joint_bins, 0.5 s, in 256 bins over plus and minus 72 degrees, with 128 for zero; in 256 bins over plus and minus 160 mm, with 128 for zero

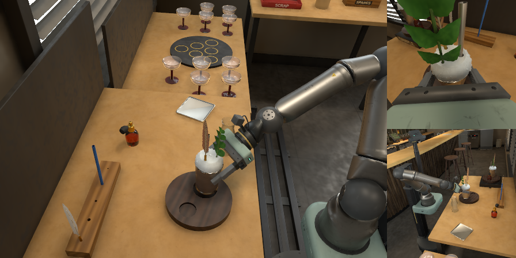R joints -73 -43 -78 138 -154 -8 102, 476 -23 967, 73 50 -47, 56 -83 0, 73. Torso joints 376. Base. Camera 504 571 1653, 2 -74 -67, -100 -7 4

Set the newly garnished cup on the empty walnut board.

124 126 124 129 127 131 125 154 128 128 128 128
